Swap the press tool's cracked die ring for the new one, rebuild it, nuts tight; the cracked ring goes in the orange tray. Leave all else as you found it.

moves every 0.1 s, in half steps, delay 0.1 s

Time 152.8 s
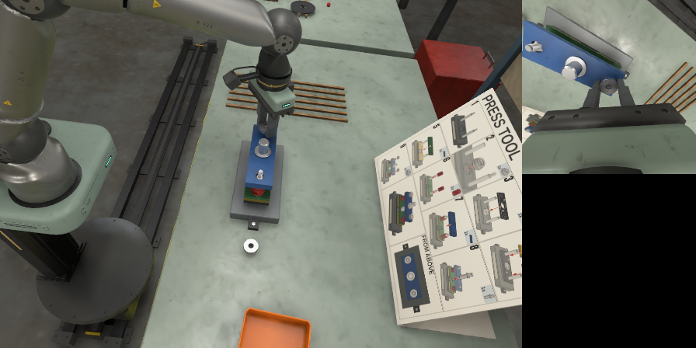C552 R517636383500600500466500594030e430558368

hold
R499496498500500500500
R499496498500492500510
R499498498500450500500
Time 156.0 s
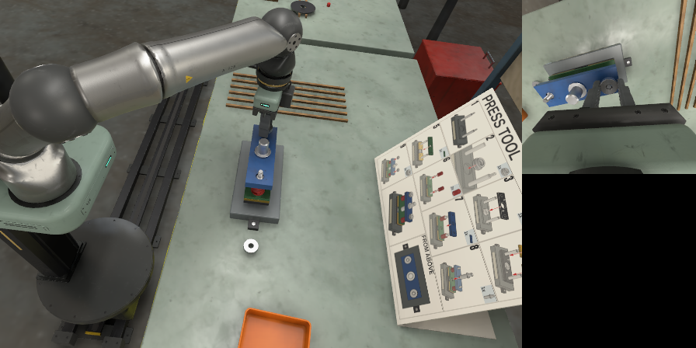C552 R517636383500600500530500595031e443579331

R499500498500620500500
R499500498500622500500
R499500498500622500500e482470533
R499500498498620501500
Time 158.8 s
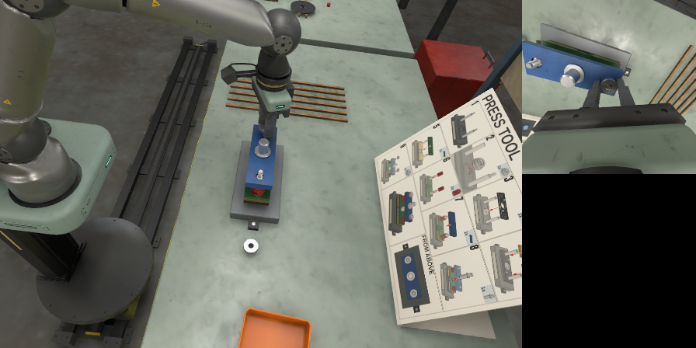C552 R517637383500600500470500595031e429558369

R499498498500400500500
R500500500500380500500e506504475
R501502502500380500500
R500502500500382500500
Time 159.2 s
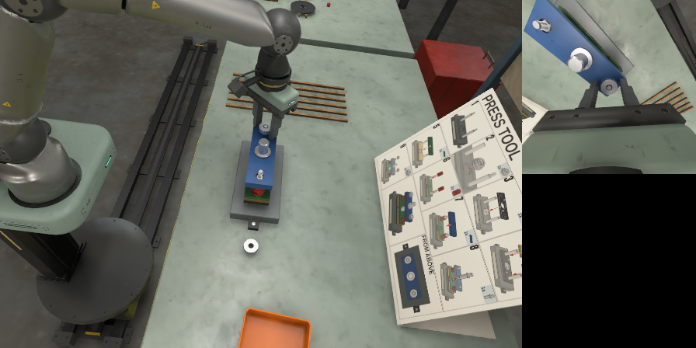C552 R517636382500600500421500562041e430559366

R500500500500382500500
R500500500500384500500
R500500500500382500500e507508473
R500500500500382500500
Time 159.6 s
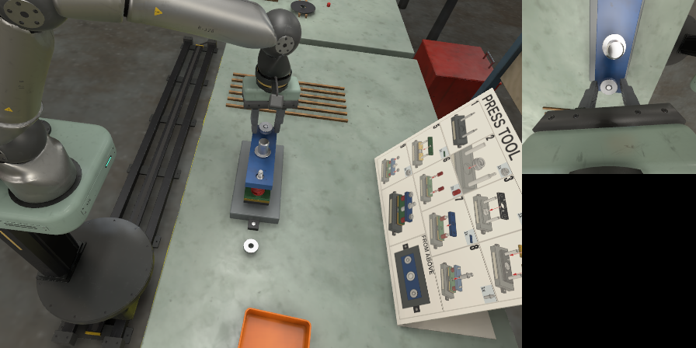C552 R517637382500600500406500466041e431560360

R502500499500384500500
R499500503500382500500
R500500500500382500500e509510472
R499502498500382500500
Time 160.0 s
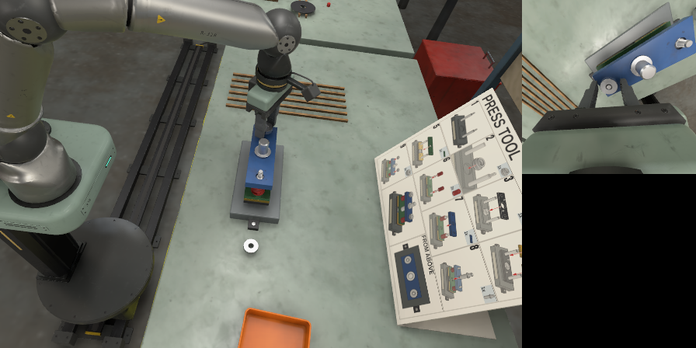C552 R517637383500600500457500410041e432561356

R500500500500382500500
R499500503500382500500e512514470
R500500500500384500500
R501502497500384500500
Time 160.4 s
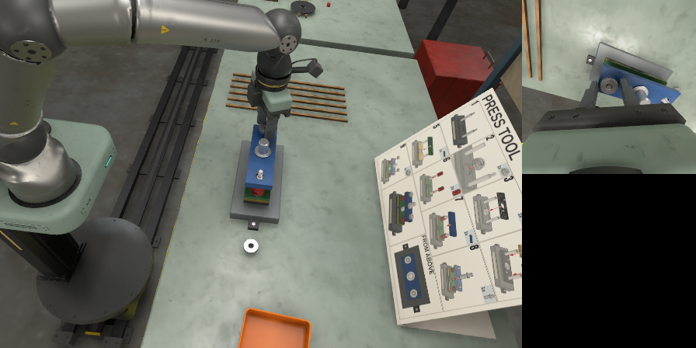C552 R517637383500600500554500416041e434565348

R500500500500382500500e513522467
R500500500500382500500
R500500500500382500500
R501500502500384500500e517526465
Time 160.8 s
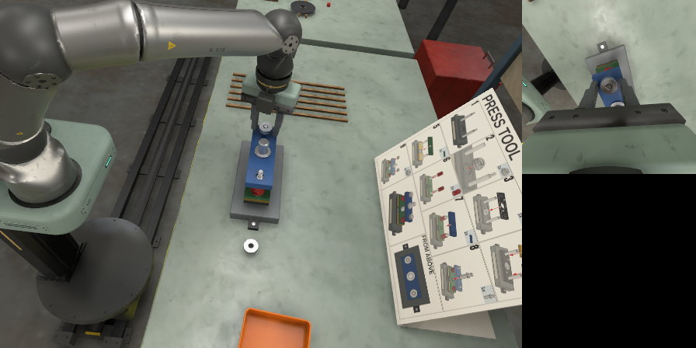C552 R517637382500600500598500479041e437568342

R500502500500384500500
R500502500500382500500
R500500500500398500460e515530470
R500500500500482500500
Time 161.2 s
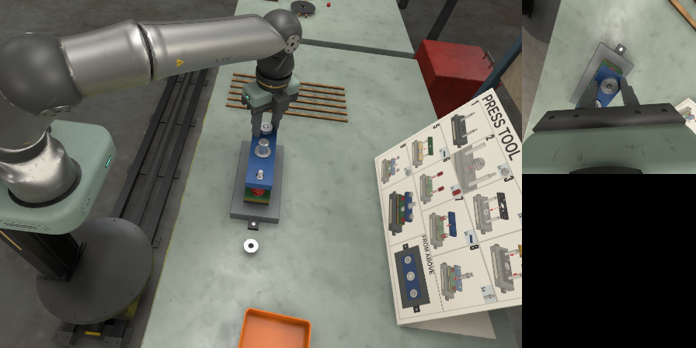C552 R517637382500600500577500564041e440574335

R499500498500572500500
R499500498500612500500
R499500498500620500500e481472532
R499500498500622500500
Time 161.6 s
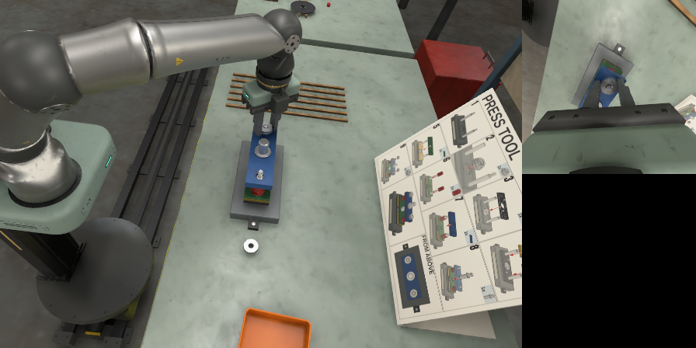C552 R517637383500600500592500540031e439572337

R499500498498620501500
R499500498498620501500e486476536
R499500498498620501500
R499500498500620500500
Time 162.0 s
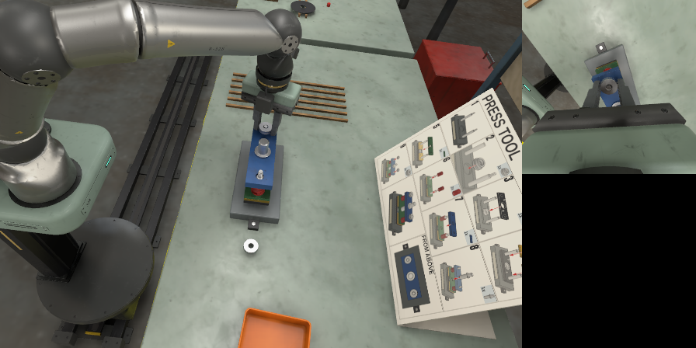C552 R517637383500600500588500453031e436567344

R499500498500620500500e489484529
R499500498498620501500
R499500498498618501500
R499500498500618500500
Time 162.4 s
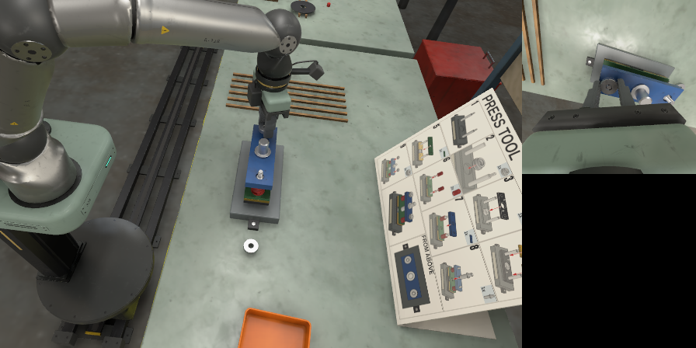C552 R517637383500600500517500401031e433563351

R499498498500620500500
R499498498500620500500e494492522
R499498498500618500500
R499498498500618500500
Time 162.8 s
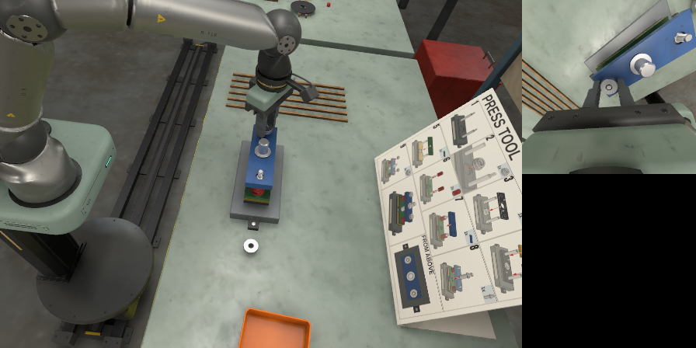C552 R517637383500600500433500426031e432561358

R499498498500618500500
R499498498500618500500
R499498498500618500500
R499498498500618500500e497498515
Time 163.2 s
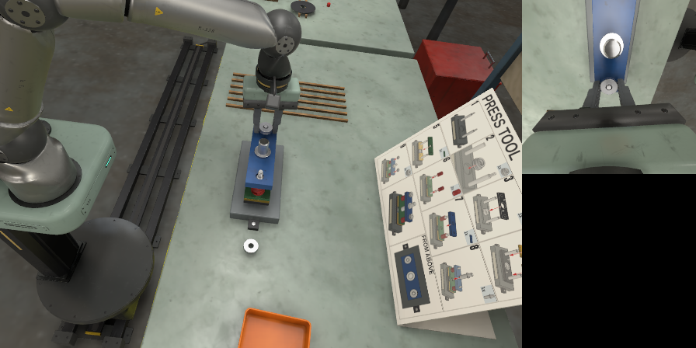C552 R517637383500600500400500506031e431559363

R499498498500618500500
R499498498500618500500
R499498498500610500500
R499498498500568500500
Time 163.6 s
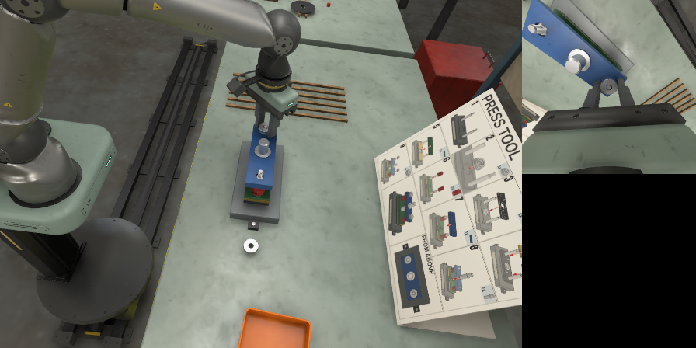C552 R517637383500600500442500582031e430559367

R499498498501524502500
hold
hold
R499498498500450500510
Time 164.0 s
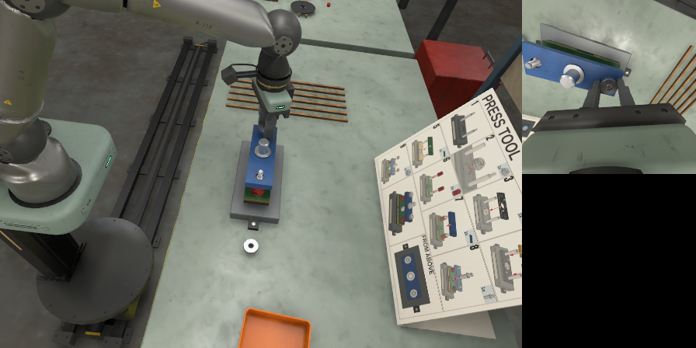C552 R517637383500600500470500595031e430559369

R499498498500400500509
R500500500500382500500e505502476
R501502502500382500500
R500502500500382500500
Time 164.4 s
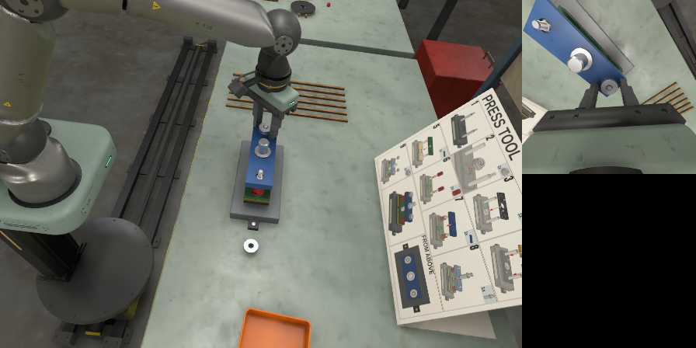C552 R517637382500600500422500562040e430559366

R500500500500382500500
R500500500500382500500e505506474
R500500500500382500500
R500500500500382500500
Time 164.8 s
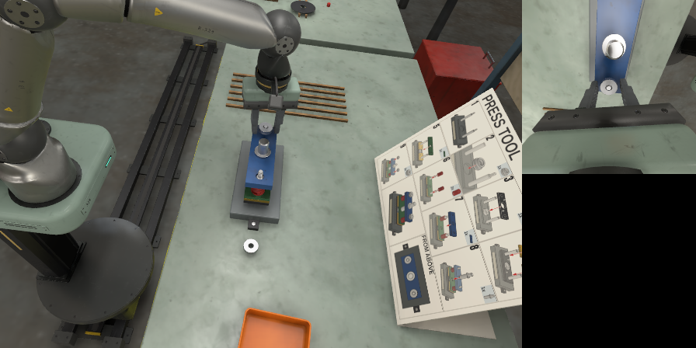C552 R517637382500600500403500477040e431560361

R501500502500382500500
R500500500500382500500
R500500500500382500500e510512469
R500500500500382500500
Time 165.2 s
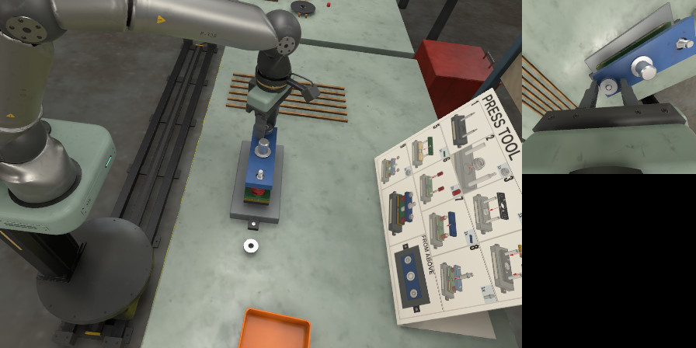C552 R517637382500600500457500410040e432561356

R500500500500382500500
R498500501500384500500
R500500500498384501500e513516467
R502500499498382501500
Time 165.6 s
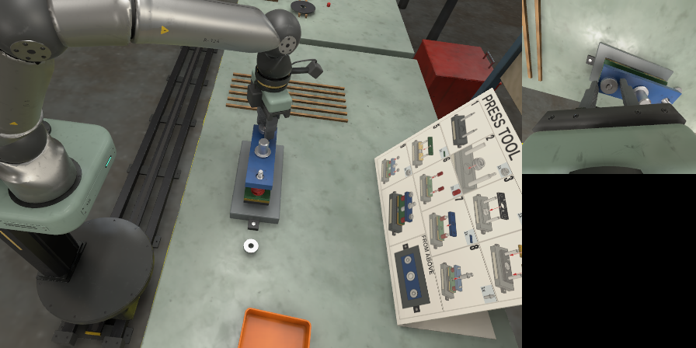C552 R517637382500600500554500416040e435565348

R502500499500382500500
R498502501500382500500
R498502501500382500500e514526464
R500500500500384500500
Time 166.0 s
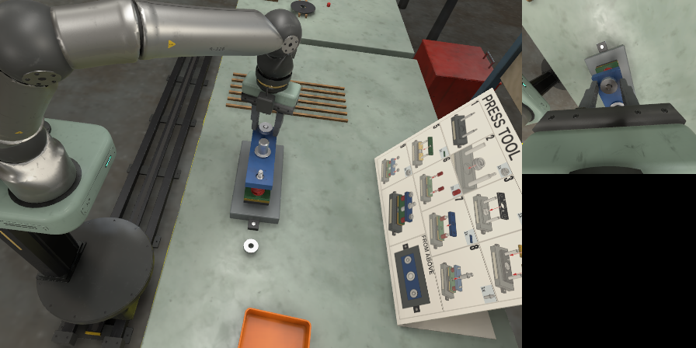C552 R517637382500600500598500479040e437568343

R501500497500384500500
R500500500500382500500e519532466
R500500500500398500460
R500500500500482500500
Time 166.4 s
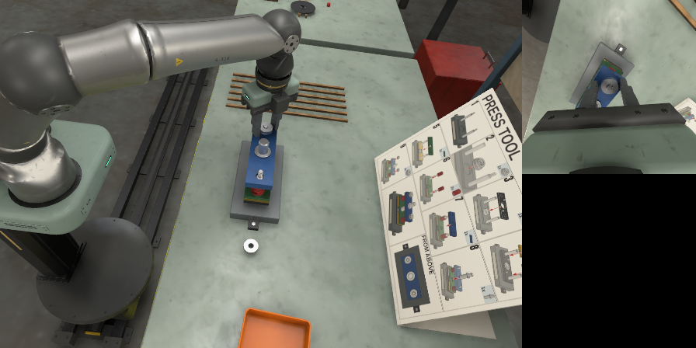C552 R517637382500600500577500564040e440574335

R498500501500572500500
R498500501500612500500e485472530
R498500501500620500500
R498500501501620502500
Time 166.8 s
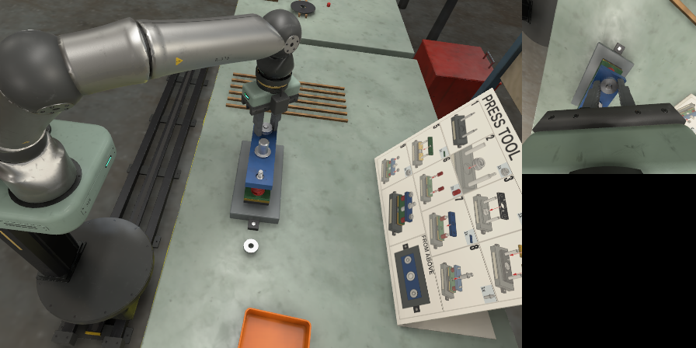C552 R517637382500600500592500539031e439572337

R498500501500618500500
R500500500500618500500e487478533
R500500500500618500500
R500500500500618500500
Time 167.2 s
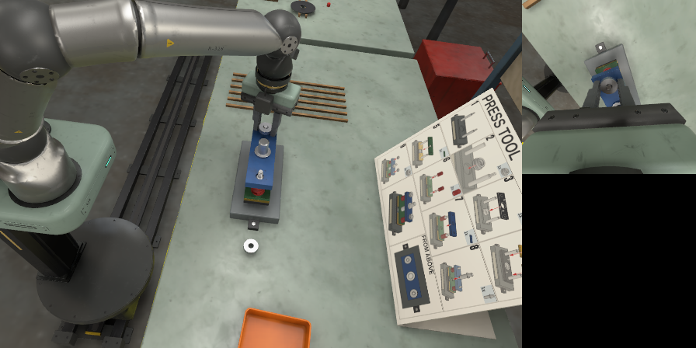C552 R517637382500600500588500452031e436566345

R500500500501618502500
R500500500501618502500e493490527
R500500500500618500500
R500500500500618500500
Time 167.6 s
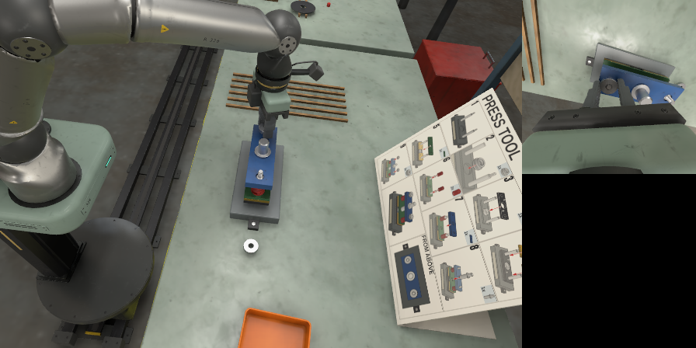C552 R517637383500600500517500401031e433563352

R502500499500618500500
R501498497500618500500e496492521
R501498497500618500500
R501498497500618500500
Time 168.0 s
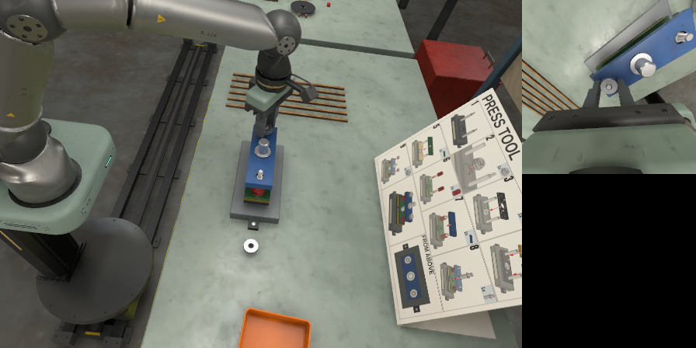C552 R517637383500600500433500426031e432561358

R499498498500620500500
R499500498500620500500
R500500500500620500500e496496516
R500500500500620500500
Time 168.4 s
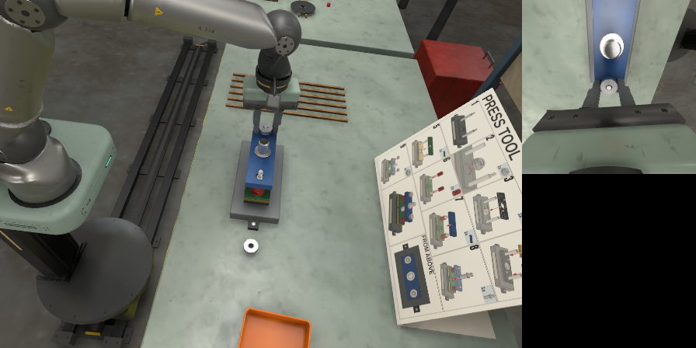C552 R517637382500600500400500505031e431559363

R500500500500620500500
R500500500500618500500
R500500500500612500500
R502500499498570501500
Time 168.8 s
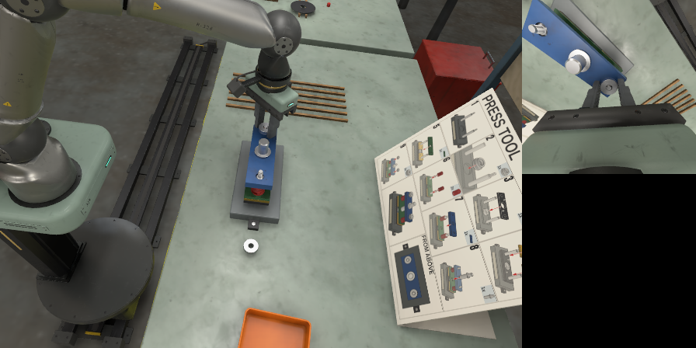C552 R517637382500600501442499581032e430559367

R502500499498526501500
hold
hold
R500500500499502498517
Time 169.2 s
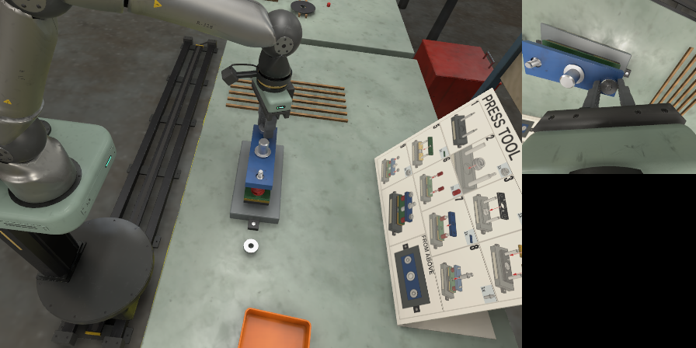C552 R517637383499600500469500595031e430559369

hold
hold
hold
R500496500
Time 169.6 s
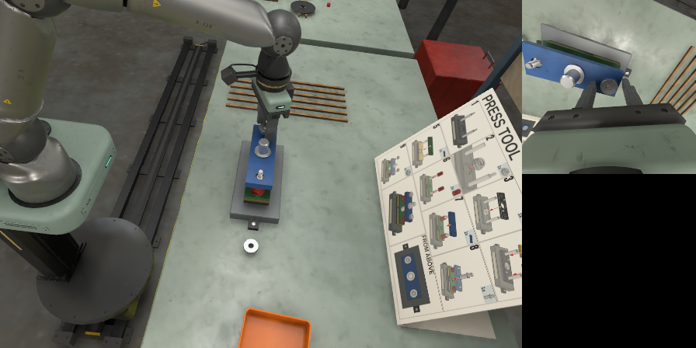C552 R517637382500600500470500595048e430558369

R501478497500498500500
R500458493500492500500
R498440476500474500500
R496432454501454502500
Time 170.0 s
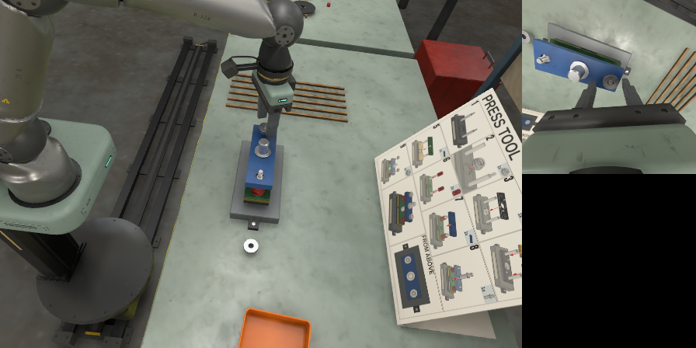C552 R517631381500600500465500594048e429558369

R493450428501446502500e487496466
R492474410500446500500
R492496403500446500500
R492514403500444500500
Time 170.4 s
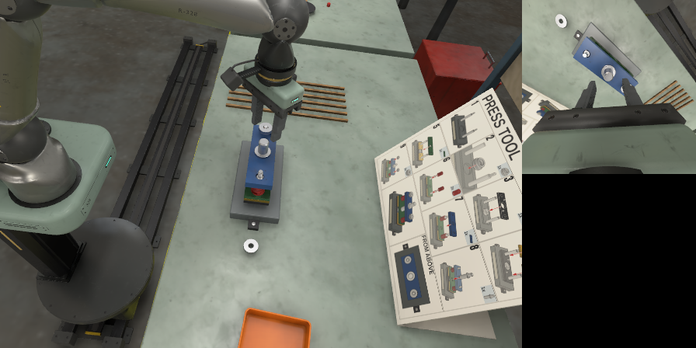C552 R515621364500600500431500572048e425557363

R492530403500444500500
R492538407500446500500
R494546413500446500500
R494556418500446500500
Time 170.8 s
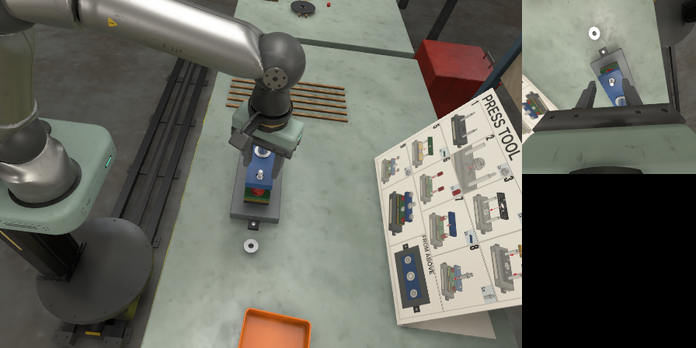C552 R514628344500600500407500538048e425557356

R493564425500446500500
R493572432500444500500
R495580443499444498500e512520456
R497582455499446498500e513522455
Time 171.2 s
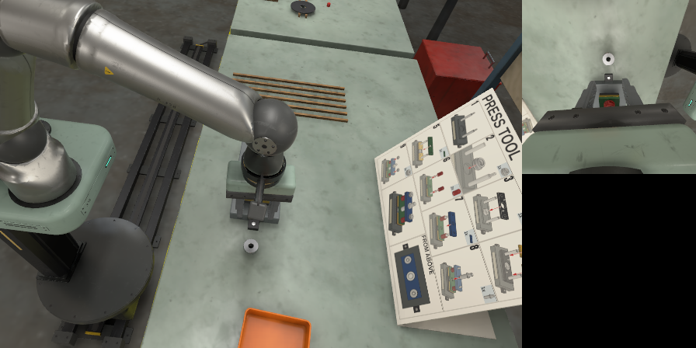C552 R512643328500600501400500496048e427560347

R498570473500446500500
R498552489500450500500
R499528498500470500500
R500508500497490499500
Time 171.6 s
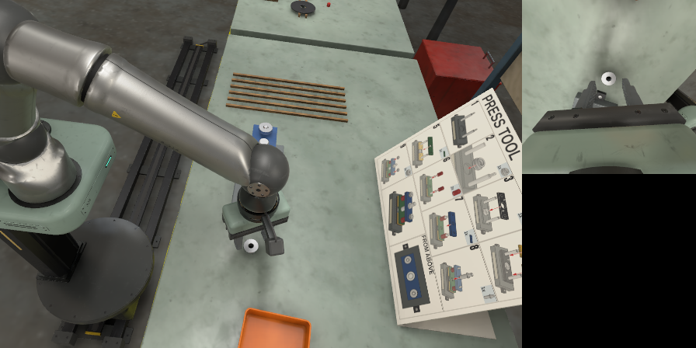C552 R512657323500600501409500459048e429564339

hold
R500500500500500500500
hold
hold
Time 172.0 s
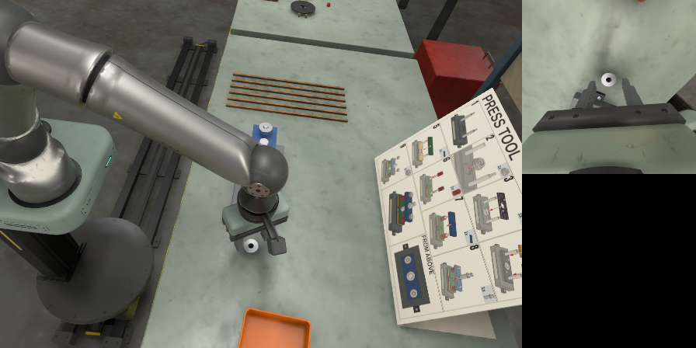C552 R512657323500600500410500457048e429565339

R500520500
R500540500
R500538500
R500522500
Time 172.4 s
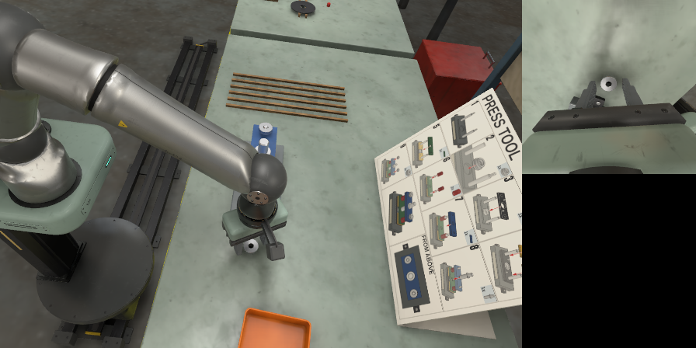C552 R512663323500600500409500458048e431566338

hold
hold
R501500502500500500460
R501500502500500500460
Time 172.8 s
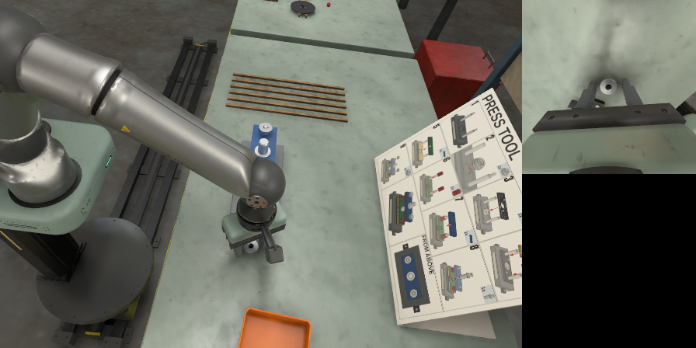C552 R512665323500600500409500458048e432566338

R500500500500500500460
R500500500500500500490
R500500500500500500490
R500500500500500500490
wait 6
R499476503
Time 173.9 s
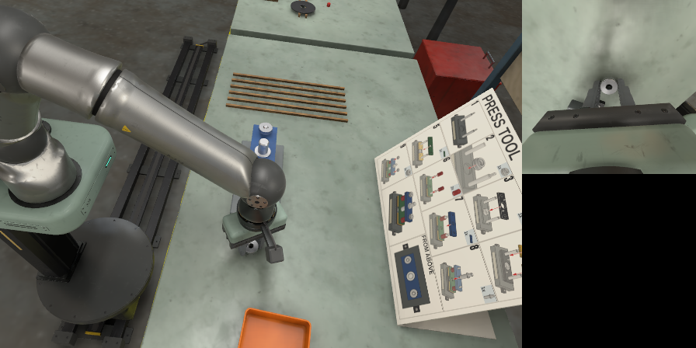C552 R512665323500600500409500458031e432567338

R500452504500494500500
R500442507500458500500
R501446509500418500500
R501448513500396500500e481494483
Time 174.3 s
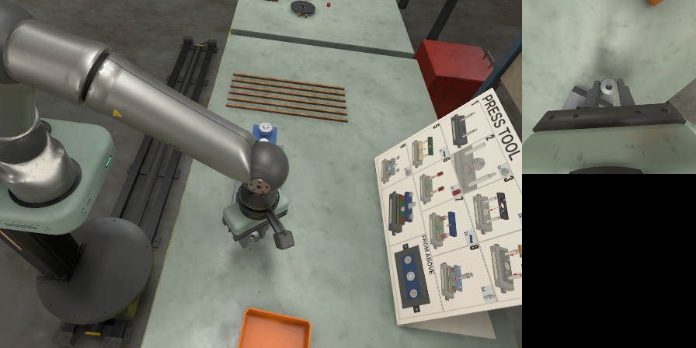C552 R512655324500600500421500438031e429564339

R503450517500388500500e482498481
R502456520500386500500e486500485
R502456524500386500500
R502458527500386500500
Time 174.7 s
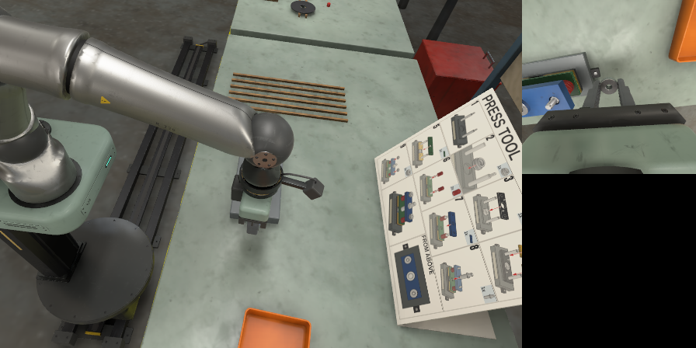C552 R512644328500600500494500400031e425563336

R501462530500384500500
R503464533500384500500
R504464535500386500500e502508483
R504468539500386500500e502510480
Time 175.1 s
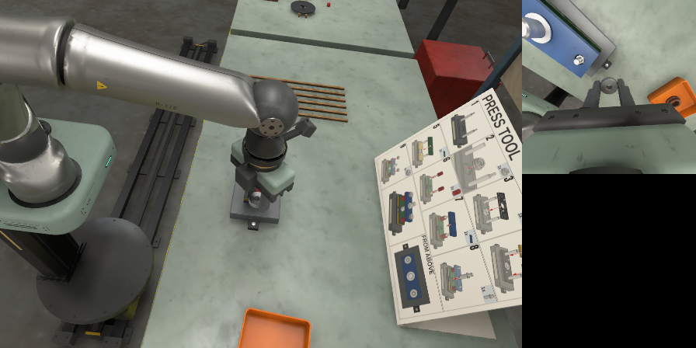C552 R513636335500600500574500432031e423563334

R503474540500386500500e506510483
R505478544500386500500e510512485
R504482542500386500500e512516484
R503490537500386500500e513518479
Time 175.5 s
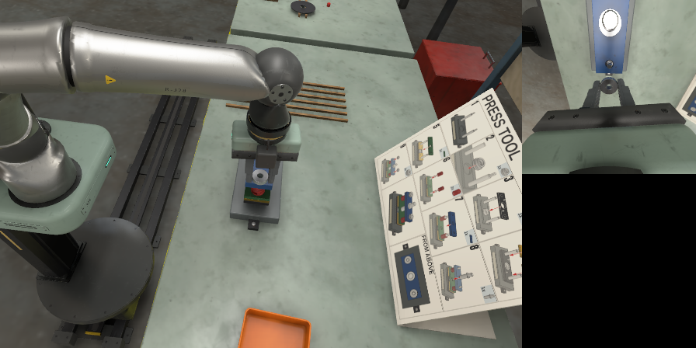C552 R514630344500600500599500513031e424566330

R502496531500384500500e515522475
R502504520500386500500e513526471
R500508512500394500500e512528470
R500506504502434499500
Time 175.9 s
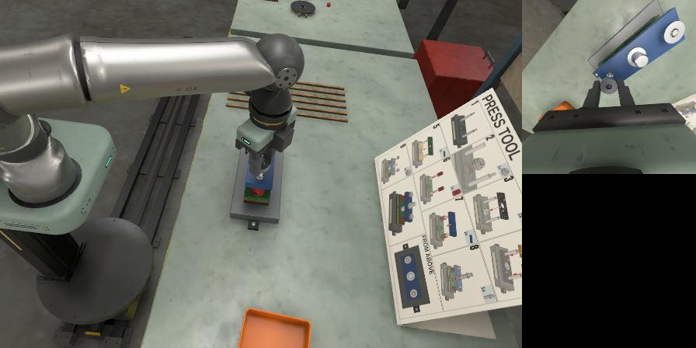C552 R514630350500600500554500584031e427570325

R501502502
R501500502500498500500
hold
hold
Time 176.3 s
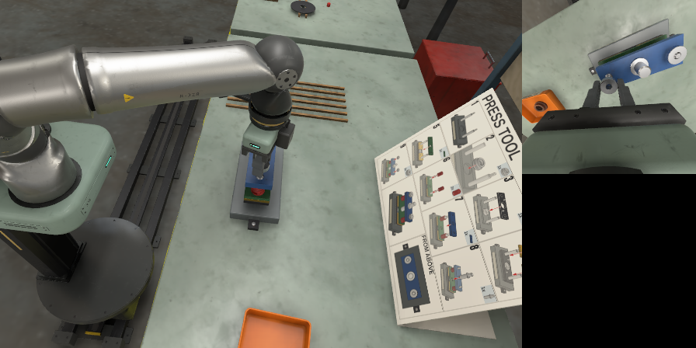C552 R514630350500600500537500593031e428573322

R499506498
R500514500
R500518500
R498520501500498500500
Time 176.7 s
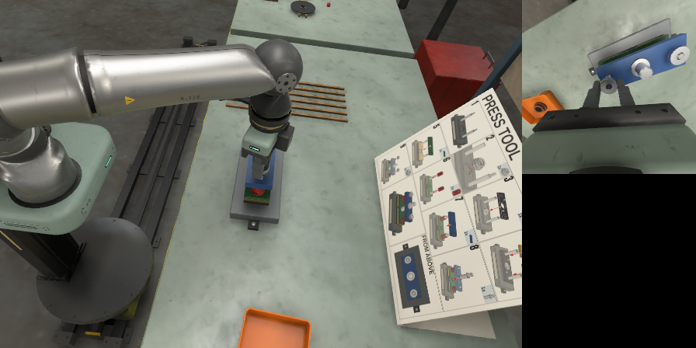C552 R514632350500600500537500593031e428573322

R498520501
R500516500
R500508500
hold
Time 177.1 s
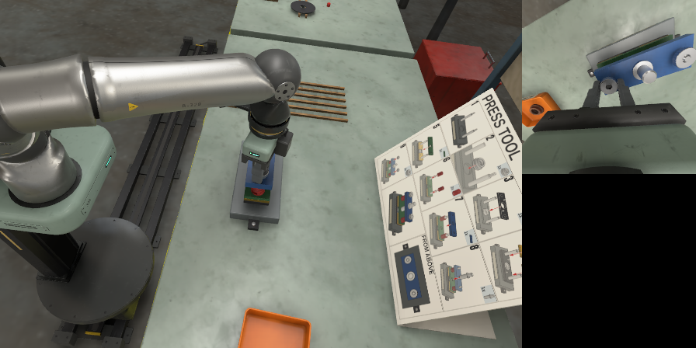C552 R514636350500600500536500593031e428574321

hold
R497504499500550500500
R499506498501600502500
R499504498501618502500
R499504498498620501500e493474536
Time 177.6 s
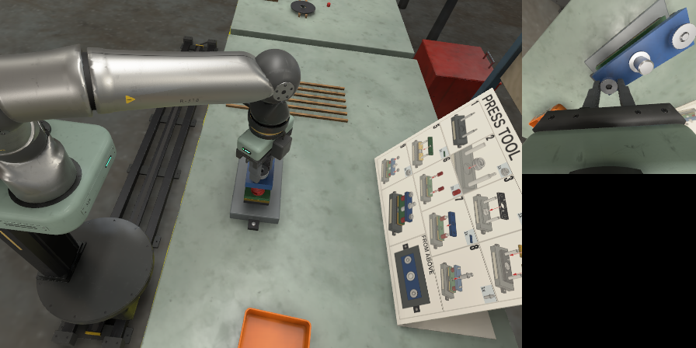C552 R514636350500600500568499574031e428571325

R500504500498620501500
R500504500501618502500
R499504498500618500500
R499504498498620501500
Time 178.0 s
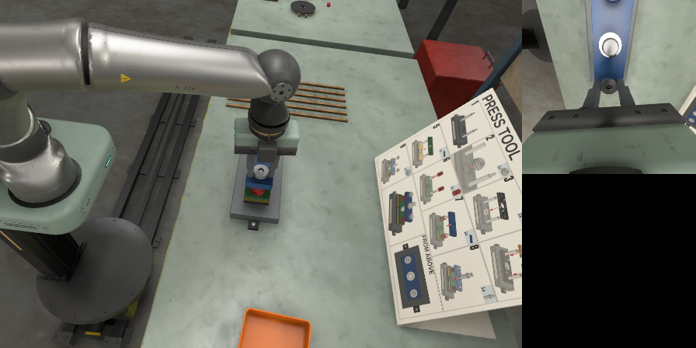C552 R514636350500600500600500493031e426565333

R499504498499620503500e501488530
R500504500501618502500
R500504500500618500500
R499504498500620500500
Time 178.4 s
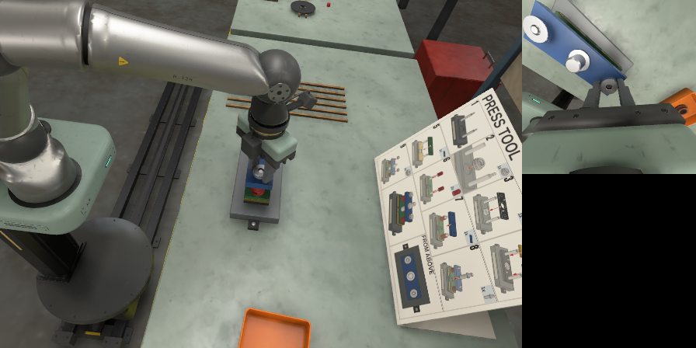C552 R514636350500600500557500418031e426562340

R499504498501620502500
R499504498501618502500e500494521
R500504500500620500500
R499504498500620500500
